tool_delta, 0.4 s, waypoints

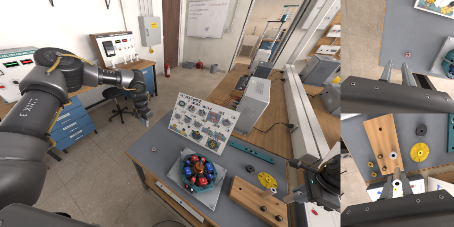R 488 518 128, 0 100 1, 57 -1 82, 21. L -154 494 486, 0 100 0, 82 0 -58, 24. Base. Camera 691, 0 65 76, 100 0 0

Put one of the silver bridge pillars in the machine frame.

R537490447500500500479 L500500500 B500500500
